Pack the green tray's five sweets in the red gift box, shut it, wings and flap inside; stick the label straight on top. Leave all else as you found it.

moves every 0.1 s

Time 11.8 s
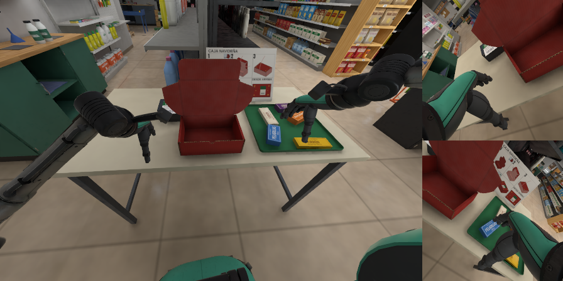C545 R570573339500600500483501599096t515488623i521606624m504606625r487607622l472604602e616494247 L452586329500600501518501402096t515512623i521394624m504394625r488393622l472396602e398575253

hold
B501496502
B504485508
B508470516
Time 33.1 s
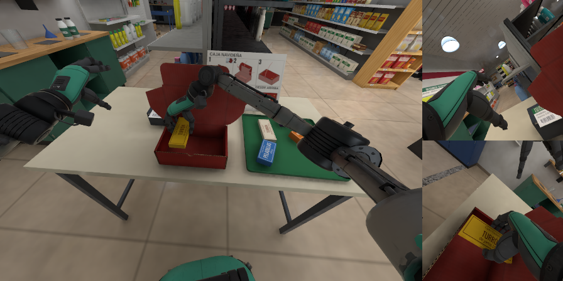C545 R475589348501600499400501506050t515513624i521578626m504578626r488578621l472574609e568556304 L420550355505557582496582443096t515512623i521394624m504394625r488393622l472396602e384570229

hold
hold
hold
R498519504500498500500m500495499r500499500
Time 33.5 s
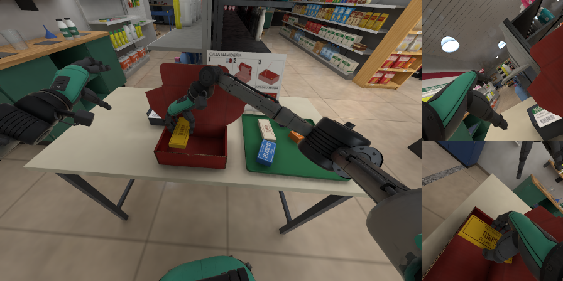C545 R475589348500600500400500507050t515513624i521578626m504578626r488578621l472574609e568556304 L420550355505557582496582443096t515512623i521394624m504394625r488393622l472396602e384570229

R498540506500497500500e494512497
R498550504500498500500e495516495
R499546502t500510499i500495499m500496499e497516494
R500533500t500503500i500498500m500499500r500499500
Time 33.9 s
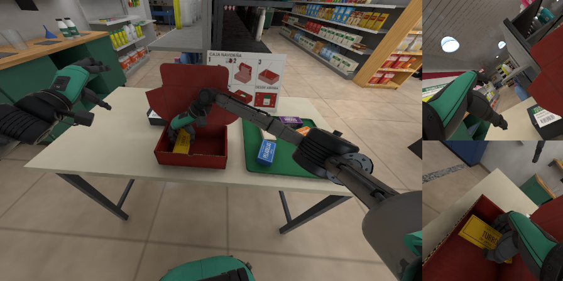C545 R474607350500600500400500504050t515513624i521578626m504578626r488579622l472574609e566562302 L420550355505557582496582443096t515512623i521394624m504394625r488393622l472396602e384570228

R501518500t500499500i500501500m500501500r500501500l500501500
R500508500t500499500m500502500r500502500l500502500
R500503499t500499500i500502500m500502500r500503500l500503500
Rt500498500i500503500m500503500r500503500l500503500
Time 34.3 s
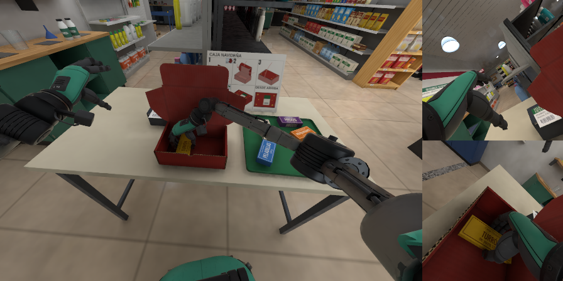C545 R474613350500600500400500504054t515510624i521580626m504580626r488580622l472575609e565564301 L420550355505557582496582443096t515512623i521394624m504394625r488393622l472396602e384570229

Rt500495500i500506500m500506500r500506500l500507500
R500500500t500493500i500507500m500508500r500507500l501511500
Rt500496500
Rt500499500
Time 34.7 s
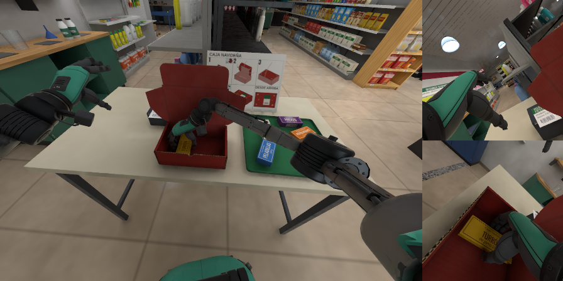C545 R474613350500600500400500504067t515505624i521587626m504588626r488587622l473586609e565564301 L420550355505557582496582443096t515512623i521394624m504394625r488393622l472396602e384570229

R500495500m500500499
R501476500t500501500
R501457500l500501500
R502449499
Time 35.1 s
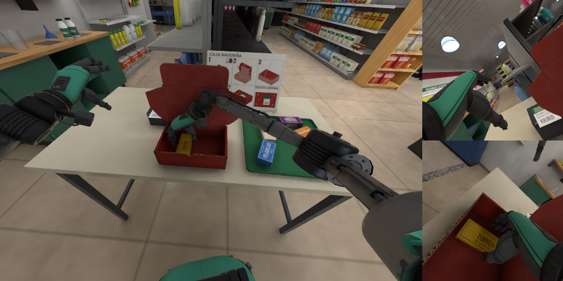C545 R475606350500600500400500504067t515505624i521587626m504588625r488588622l473587609e566561302 L420550355505557582496582443096t515512623i521394624m504394625r488393622l472396602e384570229

R507453498i500501500m500501500r500501500
R521467497l500501500
R536483496t500499500l499502500
R546492496l499502499e539497490
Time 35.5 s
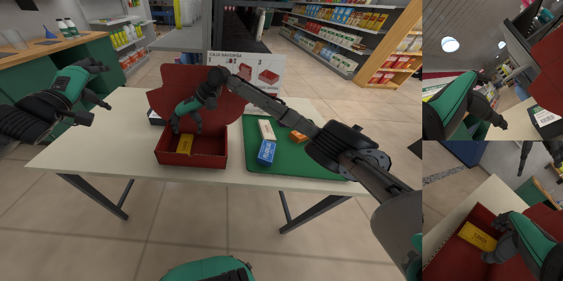C545 R483589349500600500400500504068t515506624i521588626m504588625r488589622l473590609e574557302 L420550355505557582496582443096t515512623i521394624m504394625r488393622l472396602e384570229

R551496495i500501500m500501500r500501500e541496486
R552498494l500502499
R552498494t500499500i500501500r500501500
R552499494
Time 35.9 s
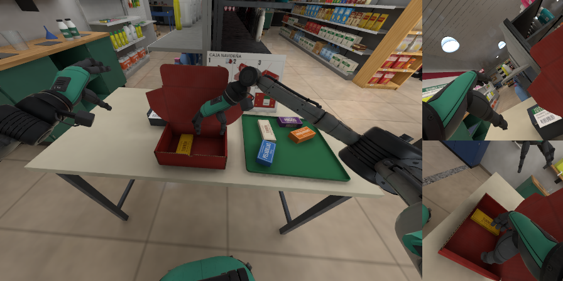C545 R504588347499600500400499504069t515505624i521589626m504589625r488590622l473588610e591556295 L420551355505557582496582443096t515512623i521394624m504394625r488393622l472396602e384570229

R553499495t500499500i500501500m500501500r500501500l499505499
R553499495
R552498495500499499500t500499500i500501500m500501500r500501500
R551498497e527488477
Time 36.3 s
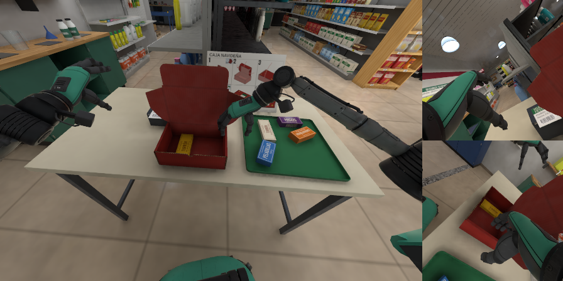C545 R527587345500600500400500504071t515504624i521590626m504590625r488590622l472592608e605554285 L420551355505557582496582443096t515512623i521394624m504394625r488393622l472396602e384570229

R549500500t500499500i500501500m500501500r500501500l500501500e523488479
R546502506
R541504512
R537506520
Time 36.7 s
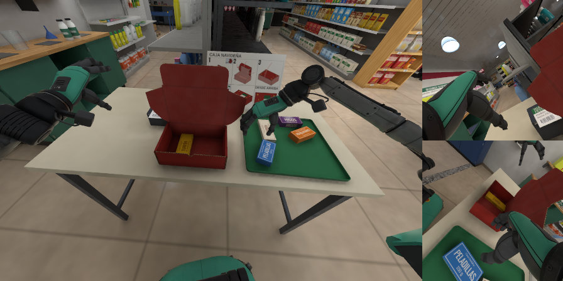C545 R547587347500600500400500503072t515503625i521590626m504591625r488591622l472593608e612550278 L420550355505557582496582443096t515512623i521394624m504394625r488393622l472396602e384570229

R533508526
R529510532
R526511537
R525512540
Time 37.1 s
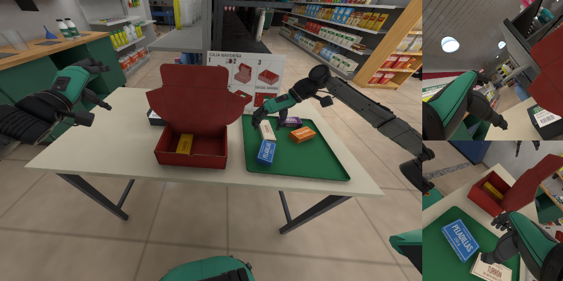C545 R560592360500600500400500503072t515503625i521591626m504591625r488591622l472592608e607552284 L420550355505557582496582443096t515512623i521394624m504394625r488393622l472396602e384570229

R523512539
R520511535
R518509531
R515508525
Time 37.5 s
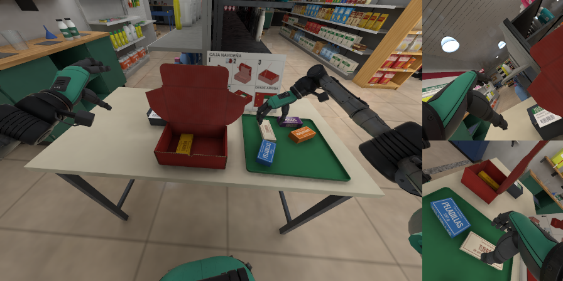C545 R569596375500600499400500503072t515503625i521591626m504591625r488591622l472592608e593550296 L420551355505557582496582443096t515512623i521394624m504394625r488393622l472396602e384570229

R508504513
R502501504
R500499501
R500499500500500500500
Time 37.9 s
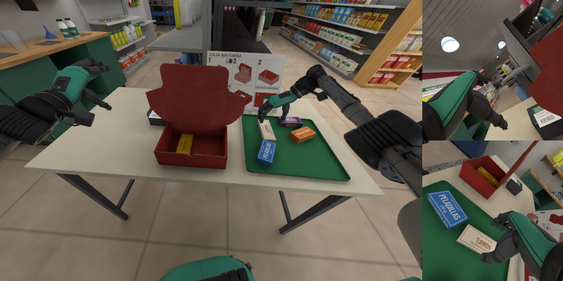C545 R571598378500600500400500503072t515503625i521591626m504591625r488591622l472592608e588548299 L420550355505557582496582443096t515512623i521394624m504394625r488393622l472396602e384570229

hold
hold
R500514500
R500528500
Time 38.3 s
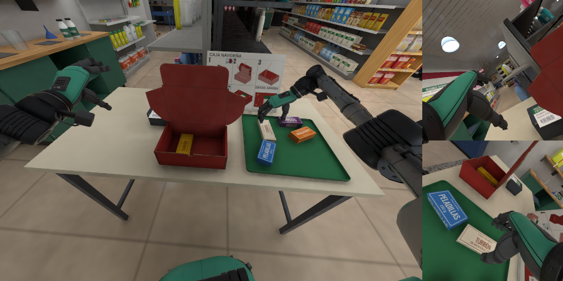C545 R571600378500600500400500503072t515503625i521591626m504591625r488591622l472592608e587549300 L420551355505557582496582443096t515512623i521394624m504394625r488393622l472396602e384570229

R500531500
R500524500t500502500i500498500m500497501r500497500l500497501
R500518500t500508500i500493500m500491501r500492500l500492501
R500512500t500511500i500489500m500488500r500488500l500488501
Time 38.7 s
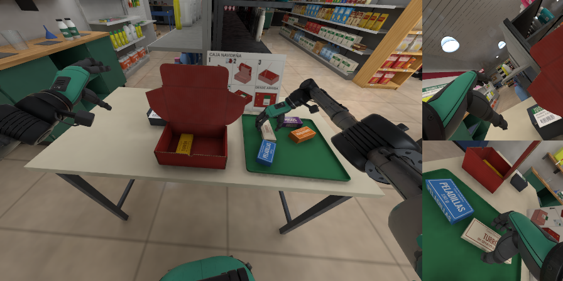C545 R571611378500600500400500503067t515505625i521588626m504587626r488588622l473588610e583551301 L420551355505557582496582443096t515512623i521394624m504394625r488393622l472396602e384570229

R500506500t500511500i500489500m500490500r500490500
R500502500t500504500i500499500m500499500r500495500l500497498
Rt501509499i500498499m500499499r500497500l500500499
Rt501515498i499495499m500497499
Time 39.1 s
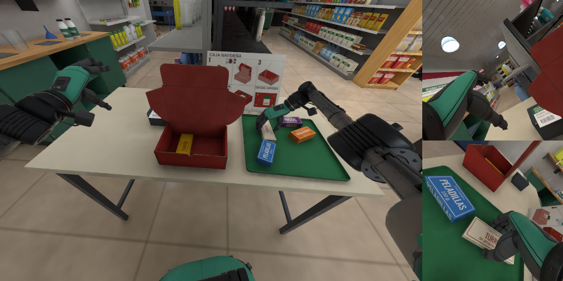C545 R571612378500600500400500503053t515513625i521581626m504581626r488580622l473580609e582552301 L420550355505557582496582443096t515512623i521394624m504394625r488393622l472396602e384570229

Rt501516498i499493499
Rt500517497i500490499m500493499l500498500
R500497500m500492499r500497499l500496500
R500483500
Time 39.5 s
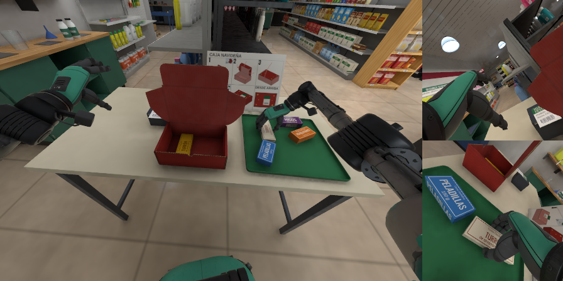C545 R571612378500600500400500503050t516515624i521580625m504580625r487580622l473578609e582552301 L420551355505557582496582443096t515512623i521394624m504394625r488393622l472396602e384570229

R500467499
R495463492m501494499e530496485
R488468483
R481479472
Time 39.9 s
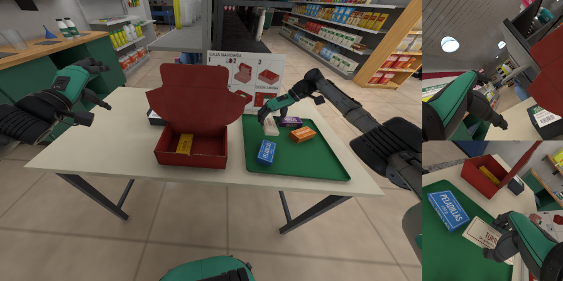C545 R569599375501600500400501503050t516514624i521580625m504579625r487579621l473576609e594551295 L420550355505557582496582443096t515512623i521394624m504394625r488393622l472396602e384570229

R475486464
R470490459
R468490457500501501500
R467490456t499516498i499492499m500494499
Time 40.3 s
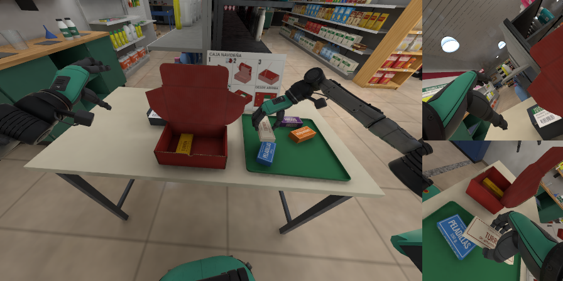C545 R557594359501600500400501504050t516515624i521580625m504579625r487579621l473576609e607553283 L420550355505557582496582443096t515512623i521394624m504394625r488393622l472396602e384570229

R467490456
R466491460e514492485
R464492465t499515498
R462493474i500493500
